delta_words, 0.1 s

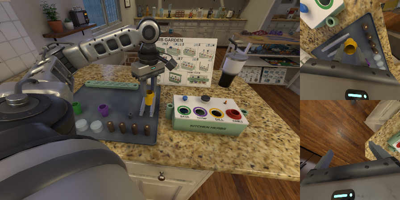R 466 99 -79, 0 100 0, -69 0 72, 110. L -5 269 374, -1 100 0, -78 -1 -62, 34. Base. Head 46 40. Camera 439, 0 64 77, 100 0 0

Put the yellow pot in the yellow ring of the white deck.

R right 0 tipaway 0 L right 55 near 8 tipaway 0 close 9
